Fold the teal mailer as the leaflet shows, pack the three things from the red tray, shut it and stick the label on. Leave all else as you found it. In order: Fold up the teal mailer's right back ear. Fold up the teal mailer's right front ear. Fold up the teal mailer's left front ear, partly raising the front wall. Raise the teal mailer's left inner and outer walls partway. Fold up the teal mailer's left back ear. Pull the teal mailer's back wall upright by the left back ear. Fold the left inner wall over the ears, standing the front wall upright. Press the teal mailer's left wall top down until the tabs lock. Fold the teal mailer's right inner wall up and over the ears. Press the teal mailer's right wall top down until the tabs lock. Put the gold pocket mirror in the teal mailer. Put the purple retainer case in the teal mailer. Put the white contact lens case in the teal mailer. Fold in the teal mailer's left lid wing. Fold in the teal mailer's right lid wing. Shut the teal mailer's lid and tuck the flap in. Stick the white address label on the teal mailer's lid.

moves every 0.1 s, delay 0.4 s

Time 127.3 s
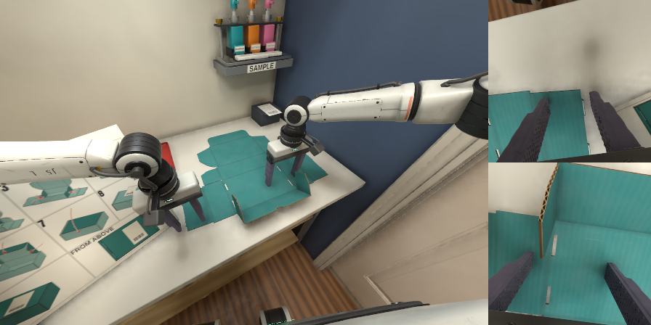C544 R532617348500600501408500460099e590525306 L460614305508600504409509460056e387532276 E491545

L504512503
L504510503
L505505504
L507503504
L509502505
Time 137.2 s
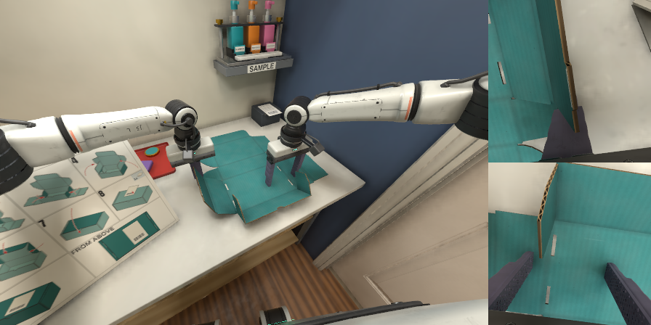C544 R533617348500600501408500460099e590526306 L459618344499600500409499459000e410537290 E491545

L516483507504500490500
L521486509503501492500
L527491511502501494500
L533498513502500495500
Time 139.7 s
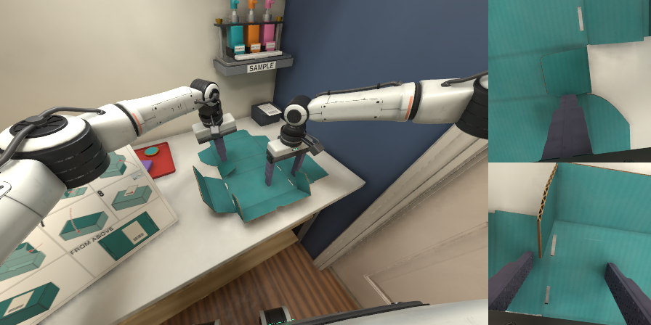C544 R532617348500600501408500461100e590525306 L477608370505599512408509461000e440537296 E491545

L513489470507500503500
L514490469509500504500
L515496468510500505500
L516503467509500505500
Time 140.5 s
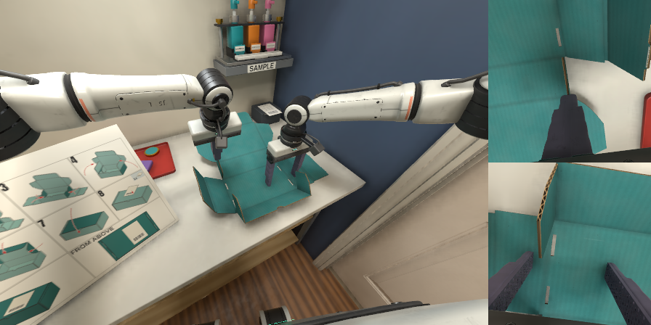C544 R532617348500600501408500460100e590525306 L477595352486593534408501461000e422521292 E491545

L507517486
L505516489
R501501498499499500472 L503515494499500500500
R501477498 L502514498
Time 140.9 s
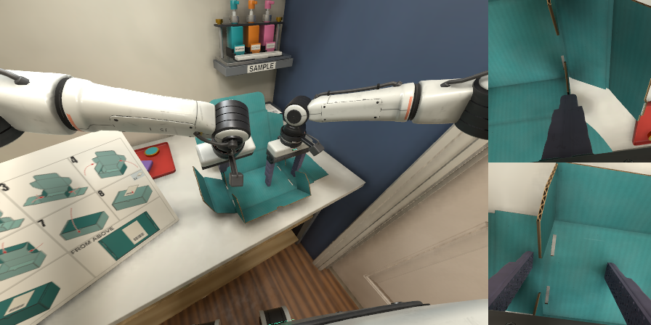C544 R532617348500600501408500460100e590525306 L482598340481587546408501461000e425519292 E491545

R501462500500504500500 L501511500
R502467499501511501500
R505479500501518503500e511487491
R505482501501524504500
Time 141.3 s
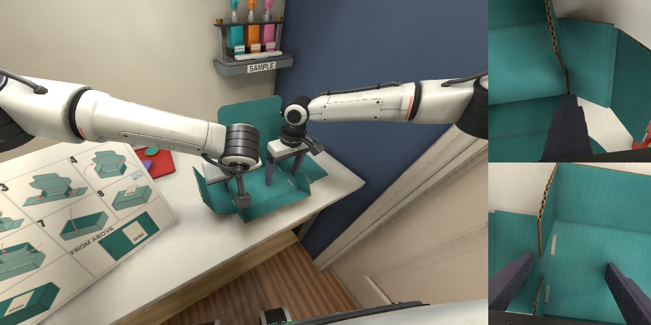C545 R533615347500600500408500460099e591524305 L484602335480586547408500461000e427520292 E491545

R505482500501527505500
R505483499502528505500
R506483498502528504500
R507484497501528504500e513489487
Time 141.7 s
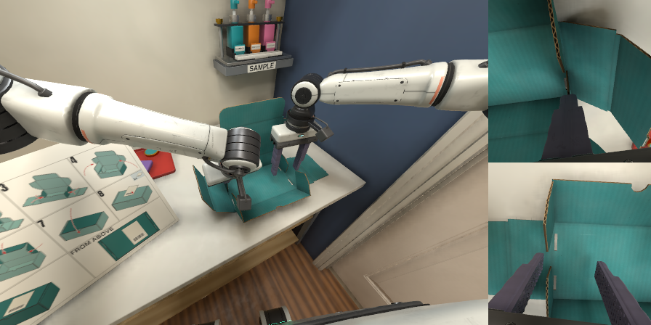C544 R534602347497600502402497480072e596518301 L484602336480586547408500460000e427520293 E491545

R508486495501528505500
R510488492501528505500
R512492490501528505500
R512495488501528504500
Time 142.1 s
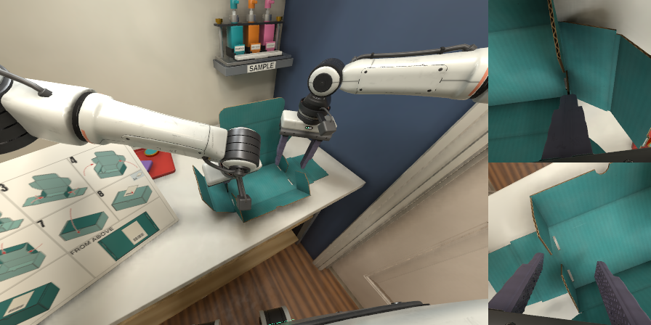C544 R536593346492599508403490522072e602514296 L484603336480586547408500460000e427520293 E491545

R511500488501528504500
R509508490501528505500e513501487
R507514494501526504500
R504517497501521503500
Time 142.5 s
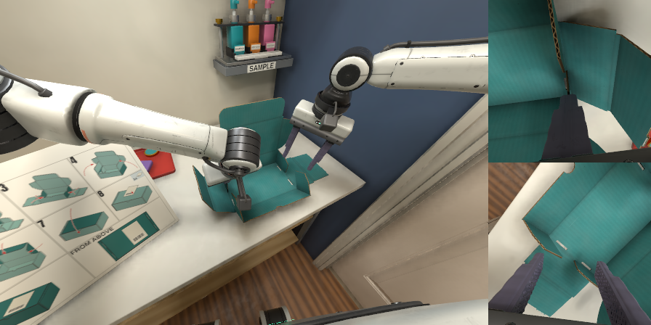C544 R541589342489598515423482561072e610513288 L484603336480586547408500460000e427520293 E491545

R498517506499514502500
R492511520496506499500
R489507527494501497472
R490505524492500497500
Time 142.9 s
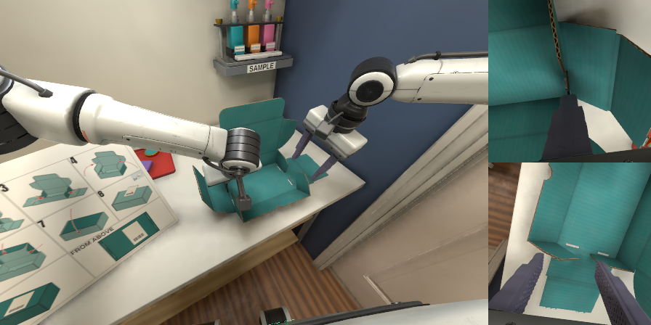C544 R545592337490597521454476586072e615515284 L484603336480586547408500460000e427520293 E491545

R492509519492500497500
R494510516494499497500
R494511513495499498500
R495514513495500498500
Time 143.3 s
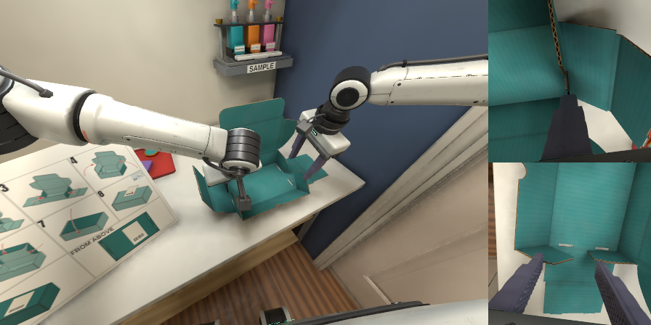C544 R542596345494599515462483591071e604514294 L484603336480586547408501460000e427520293 E491545

R497517510496500498500e483505511
R499519505
R501518500
R502515497
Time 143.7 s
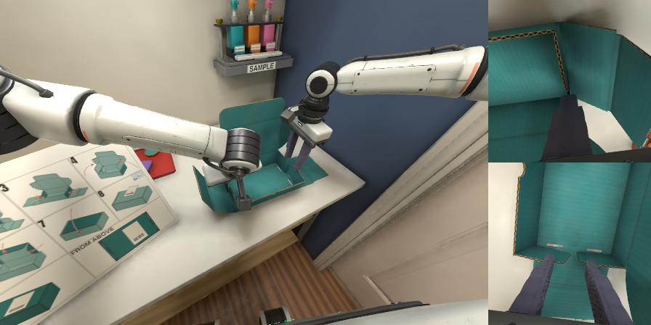C544 R539599352498600505461495592044e594516302 L484603336480586547408500460000e427520293 E491545

hold
L500510500
R503514496
L500496496494501498500
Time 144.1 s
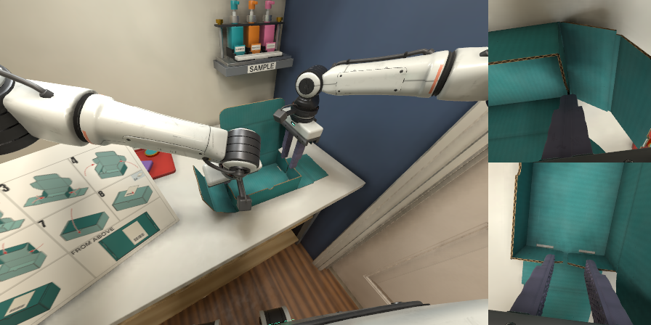C544 R537602355499600504461496592042e592517303 L484603336480586548408501461000e427520293 E491545

L499470488488501495500
L490449484486500492500
L475451479485501491500
R503515495497500499500 L460467477484501491500
L450488476484501491500
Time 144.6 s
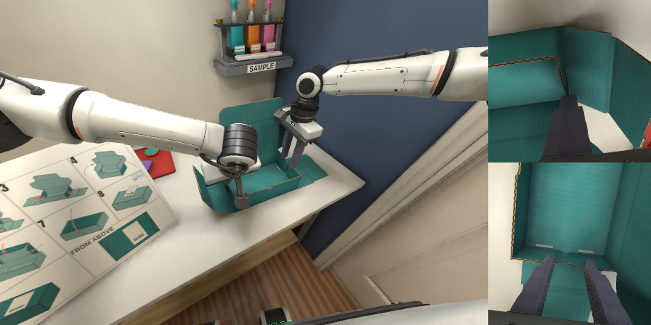C544 R537601355499600504461496592042e592516303 L483597333484590540408501461000e423517291 E491545

L452514479484501492500
L463538485484501492500
L480548493488501492500
L499544501496500493500
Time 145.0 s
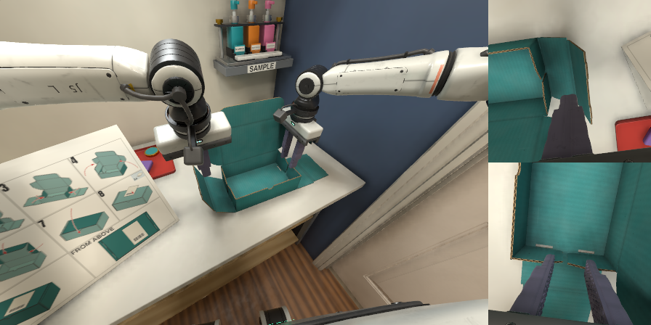C544 R537601355499600503461496592042e592517303 L467582323497598519408505462000e400515281 E491545

L513533506501500495500e502514504
L521521509502500496500e508508508
L523508511502500496500
L521498510502500496500
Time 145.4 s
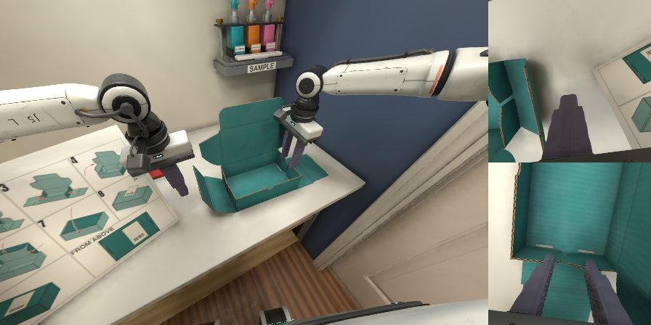C544 R537601355499600504461496592042e592517303 L458600319510599504408511462000e388528276 E491545

L518490509502500495540
L515486507502500494540
L512486506503500494540
L510488506503500493540
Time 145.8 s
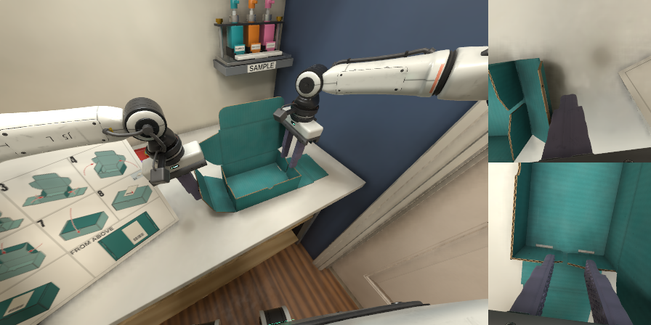C544 R537601355499600504461496592042e592516303 L467604322516598507409518463000e392530279 E491545

L512492506503500492533
L517496508503500491500
L522499510503500492500
L524503511503500494500
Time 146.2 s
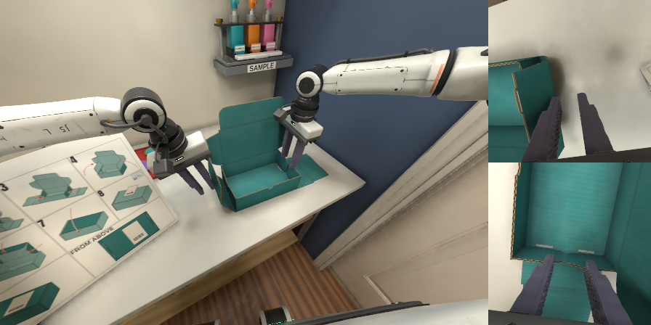C544 R537601355499600504461496592042e592516303 L472598325526596511411528464041e391530279 E491545

L522507510
L517511508499500501500
L516512508498500505500
L520509509497500507500
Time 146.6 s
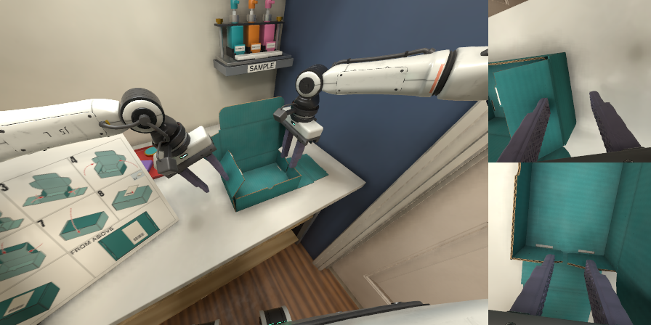C544 R537601355499600504461496592042e592516303 L481597328536592515415539465056e392533280 E491545

L518505508497500506500
L509503504
R503515495498499499500
L499502501500500501500
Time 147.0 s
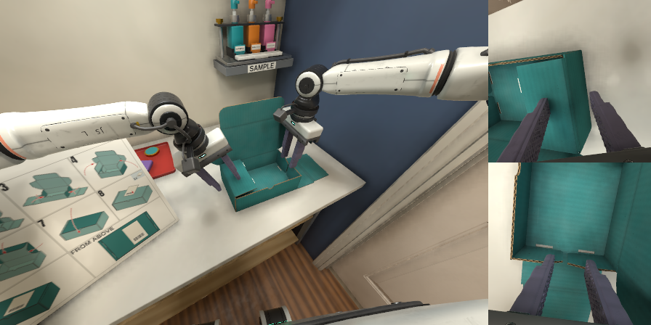C544 R537601355499600504461496592042e592516303 L489600332531594513413534464056e403533287 E491545

hold
hold
hold
L501506502505498508500
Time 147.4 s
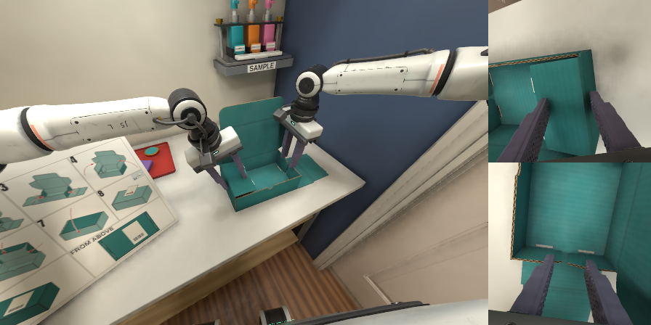C544 R537601355499600504461496592042e592516303 L491601332529595512412531464056e406533288 E491545

L502511503511495516488
L502514501514495518500e532481510
L499515501514496518476e535483509
L498516500514497517500
L499515500515498516500
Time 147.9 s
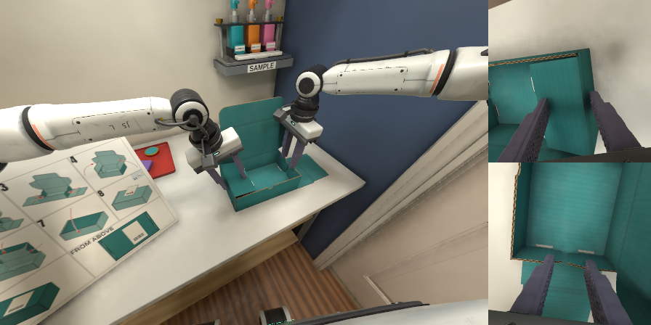C544 R537601355499600504461496592042e592516303 L492602333520596518411526464056e412529290 E491545

L501516501515499515497
L498513500514500514490
L495510500508500508490
L494508500501500501490
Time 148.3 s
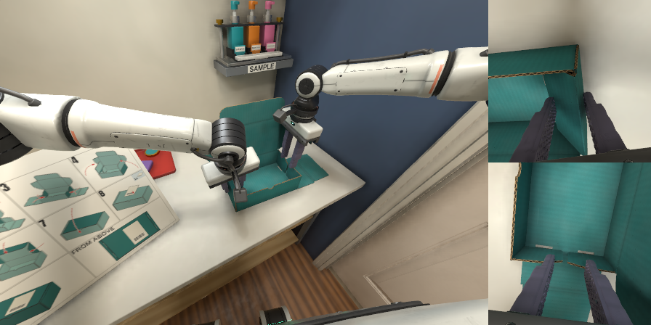C544 R538601355499600504461496592042e592517303 L490608332492591540408509462033e427524294 E491545

L493507500499500499490
L495505501499500499492
L496504501498500500493
hold
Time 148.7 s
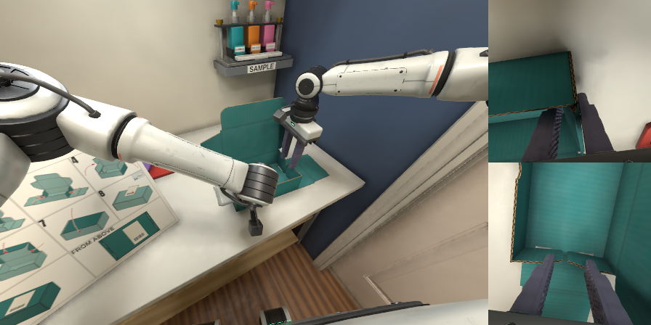C544 R537601355499600504461496592042e591517303 L488611332477580555408499462019e436524295 E491545

L498505502499500500496
L498508502
L498511502
L498514502
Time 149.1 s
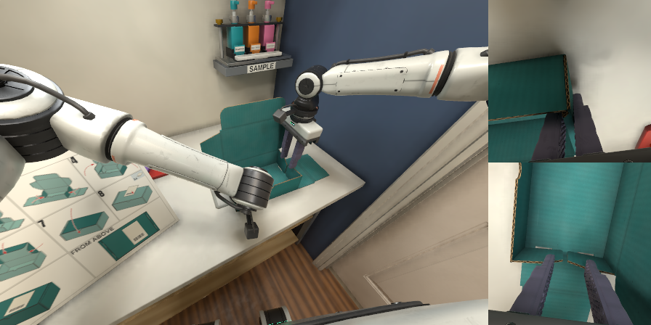C544 R537601355499600504461496592042e592516303 L487612331478580555407501462010e435524295 E491545

hold
hold
L498514502498500500500
hold
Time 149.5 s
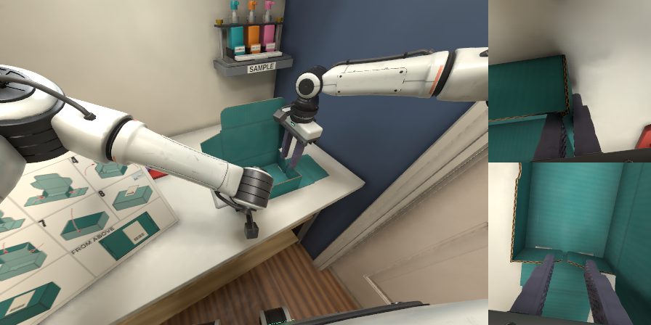C544 R537601355499600504461496592042e592517304 L487612332478580556407500462009e435524295 E491545

hold
hold
hold
hold
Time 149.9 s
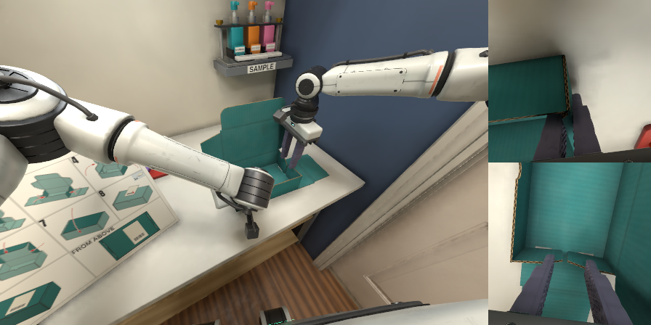C544 R537601355499600504461496592042e592517304 L487612332477580555407500462008e435524295 E491545

R503498497498497500500
R501482496498493500500
R490471496501484502500
R479472495503475503460e500488496
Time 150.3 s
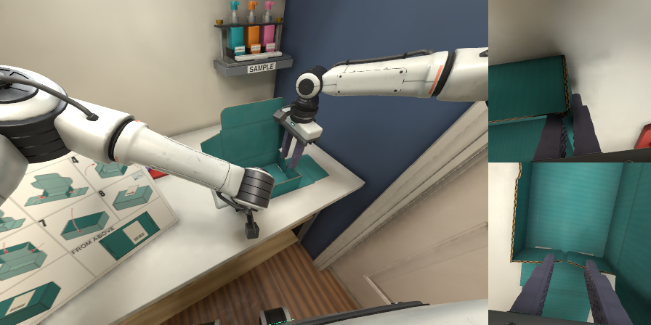C544 R537601355499600504461496592042e592517304 L487612332477580555407500462008e435524295 E491545

R471483494504471504460e496492499
R465491493504470504460
R462497492503470504500
R462500491503471504467
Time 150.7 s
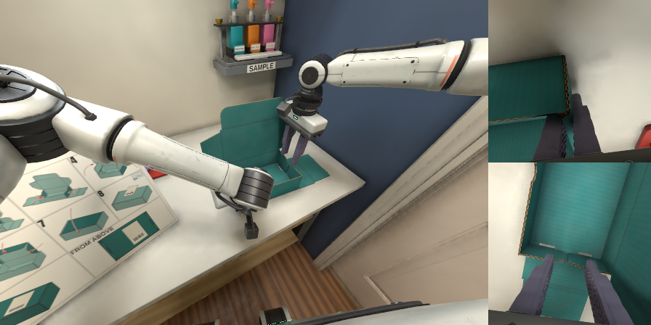C544 R534592353496600504445494584044e593513301 L487612331477580556407500462008e435524295 E491545

R462502491504471505500
R462503492504471505500e487504507
R463504492504471504500
R462505491504471504500
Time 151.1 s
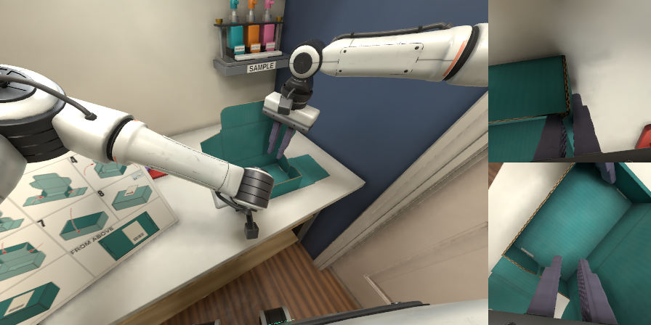C544 R519588349488599507414486550001e588513304 L487612331477580556407500463008e435524295 E491545

R463507491503471505500
R464509491503472505500
R466514490503476504500e480511508
R469517490503481503500e482509506
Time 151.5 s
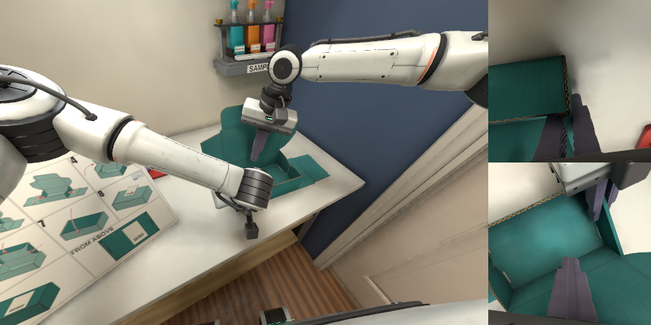C544 R502589344479598505403478506000e582516307 L487612331477580556407500463008e435524295 E491545

R482512494502490502500
hold
R500501502
R500501502499500500500
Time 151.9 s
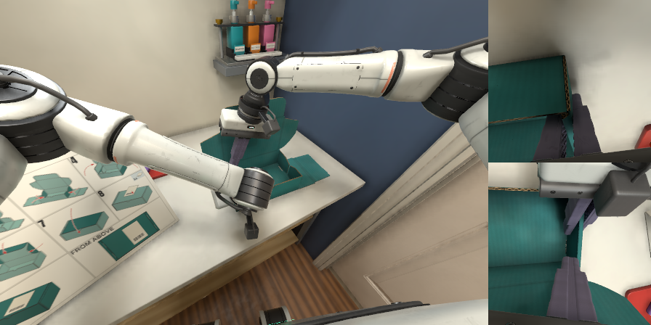C544 R486593339472596500410473467000e573521311 L487612331477580556407500463008e435524295 E491545

hold
hold
hold
hold
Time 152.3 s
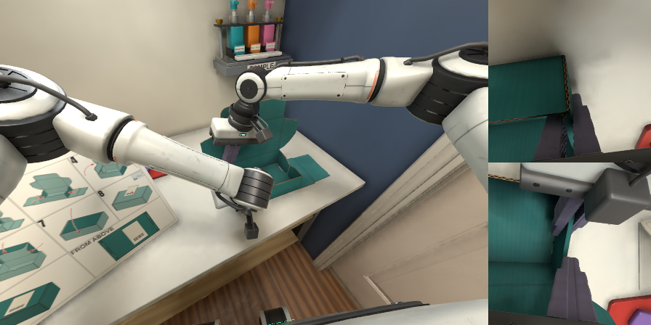C544 R483595338470595500412473462000e572522311 L487612331477580556407500463008e435524295 E491545

R500502502
hold
R500502502
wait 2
R500508502
R500514502
R500516502 L498514501
R500516501 L498515501
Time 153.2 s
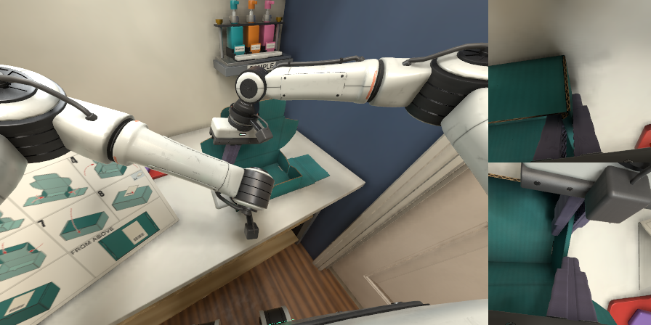C544 R483595338470596499412472462000e572522311 L487612331477580556407500463008e435524295 E491545

R500521502 L498516501
R501525502 L498517501
R501527502 L498518501
R501528502 L498519501
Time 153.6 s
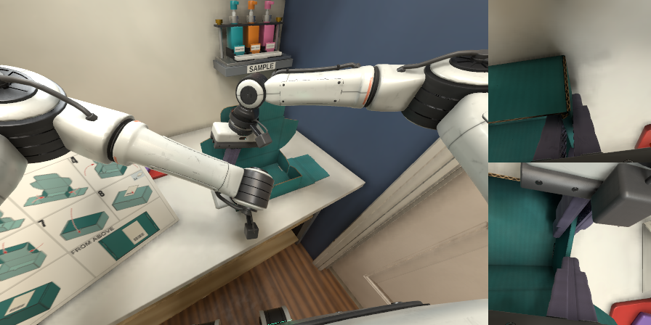C544 R483598339470595500412472462000e572524312 L487612332478580556407500462009e435524295 E491545

R501529502
L498520501
hold
hold
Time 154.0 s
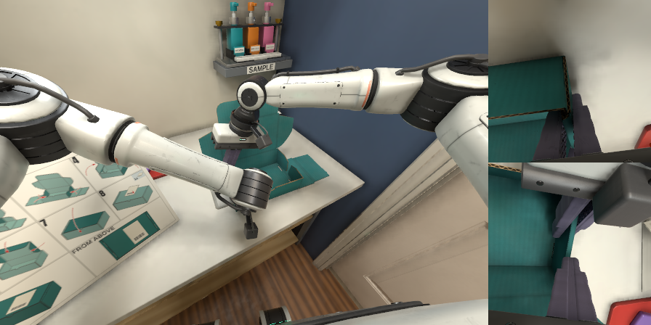C544 R483599339469595500412471462000e572525313 L487613332477580556407500462009e435525296 E491545

hold
R501528502500500498500
hold
hold
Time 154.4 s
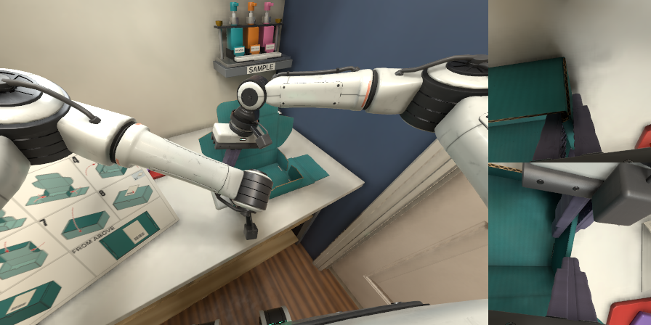C544 R483599339469595499412471462000e572526313 L487613332477579557407500462009e435525296 E491545

hold
hold
hold
hold
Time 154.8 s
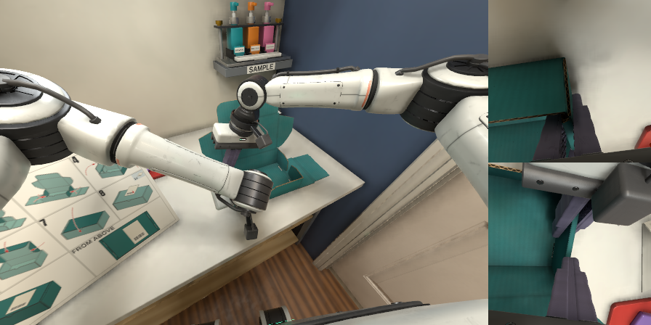C544 R483599339469595499412471462000e572525313 L487613332477579557407500462009e435525296 E491545

hold
hold
hold
hold
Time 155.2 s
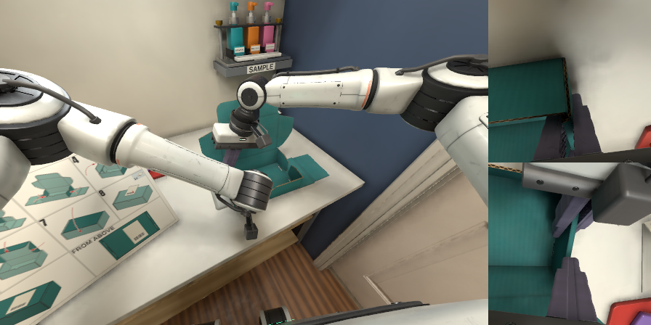C544 R483599339469595500412471462000e572525313 L487613332477579556407500462009e435525296 E491545

hold
hold
hold
hold
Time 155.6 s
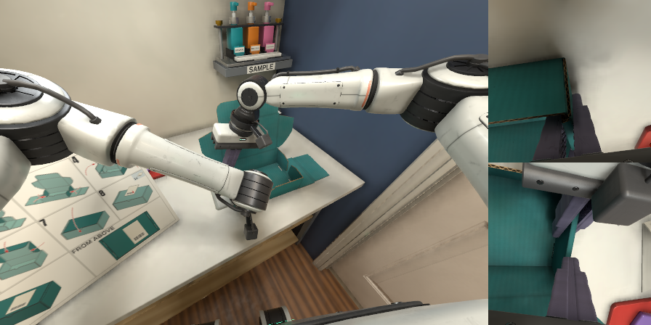C544 R483599339469595500412471462000e572525313 L487613332477579556407500462009e435525296 E491545

hold
hold
hold
hold
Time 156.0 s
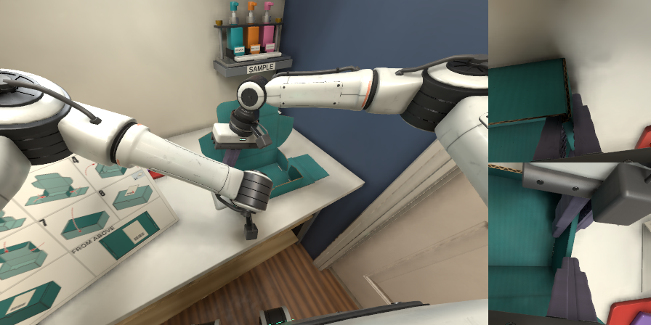C544 R483599339469595499412471462000e572525313 L487613332477579556407500462009e435525296 E491545

R501529501 L499517501
R501530501 L499518501
hold
hold
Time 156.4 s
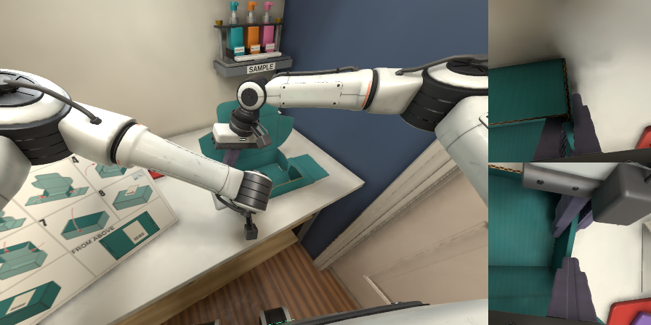C544 R483599339469595500412471462000e572525313 L487613332477579556407500462009e435525296 E491545

hold
hold
hold
hold
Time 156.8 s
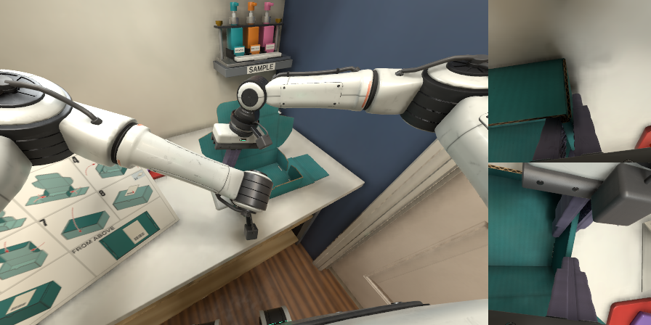C544 R483599339469595500412471461000e572526313 L487613333477579556407500462009e435525296 E491545

hold
hold
hold
hold
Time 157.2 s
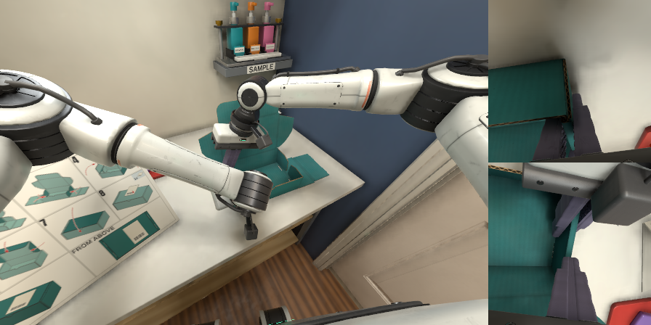C544 R483599339469595500412471461000e572526313 L487614332477579556407500462009e435525296 E491545

hold
R501530501 L499518501
R501531501 L499519501
hold
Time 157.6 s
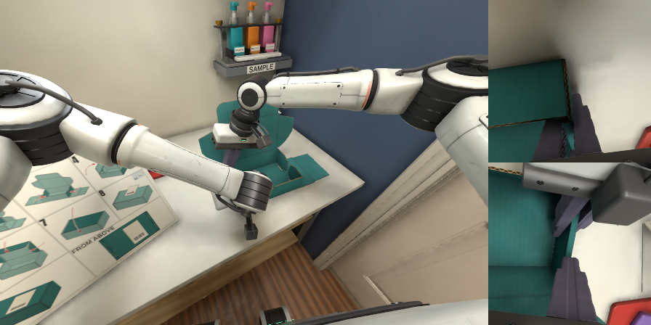C544 R483599339469595500412471461000e572526313 L487614332477579556407500462009e435525296 E491545

hold
hold
hold
hold
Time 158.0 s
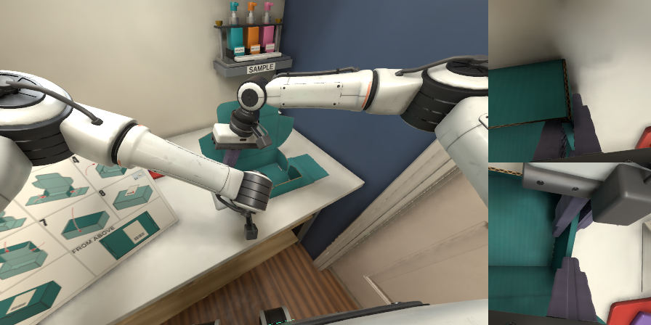C544 R483599340469595500412471461000e572526313 L486614333477579556407500462009e435526296 E491545

hold
hold
hold
hold
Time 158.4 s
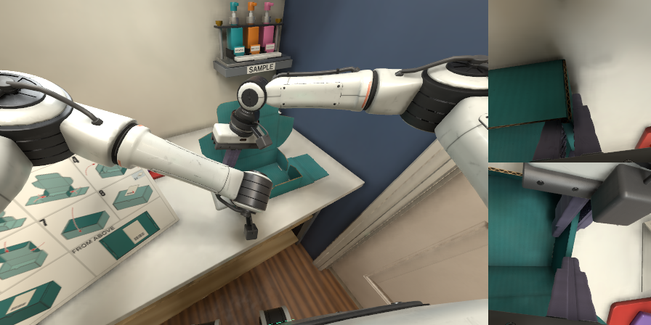C544 R483599340469595500412471461000e572526313 L486614333477579556407500462009e435526296 E491545

hold
hold
hold
hold
